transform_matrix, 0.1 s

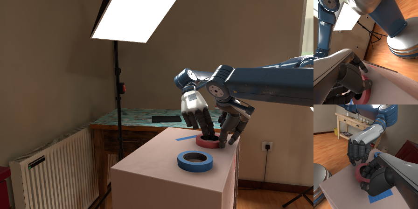R 515 -447 877, -21 24 -95, 61 79 7, 14, tips 21 50 175, 33 86 177, 8 85 177, -14 60 79, -31 59 72. L 518 -340 873, 4 -31 -95, 99 12 0, 17, tips 22 -39 177, 22 -93 178, 9 -62 105, -14 -57 94, -31 -55 85. Camera 1172 228 1177, -51 -84 -19, -86 52 -1
right matrix: -0.765 0.610 -0.207 0.515 0.563 0.790 0.243 -0.447 0.311 0.070 -0.948 0.877; gripper: 0.014; thumb: 0.021 0.050 0.175; index: 0.033 0.086 0.177; middle: 0.008 0.085 0.177; ring: -0.014 0.060 0.079; little: -0.031 0.059 0.072
left matrix: -0.114 0.993 0.038 0.518 0.942 0.120 -0.313 -0.340 -0.315 0.000 -0.949 0.873; gripper: 0.017; thumb: 0.022 -0.039 0.177; index: 0.022 -0.093 0.178; middle: 0.009 -0.062 0.105; ring: -0.014 -0.057 0.094; little: -0.031 -0.055 0.085

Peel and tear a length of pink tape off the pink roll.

right matrix: -0.766 0.609 -0.206 0.515 0.564 0.790 0.242 -0.447 0.310 0.069 -0.948 0.877; gripper: 0.000; thumb: 0.024 0.076 0.165; index: 0.031 0.072 0.172; middle: 0.008 0.073 0.171; ring: -0.014 0.061 0.079; little: -0.030 0.059 0.072
left gripper: 0.011; thumb: 0.022 -0.043 0.177; index: 0.022 -0.087 0.178; ring: -0.014 -0.057 0.093; little: -0.029 -0.055 0.084
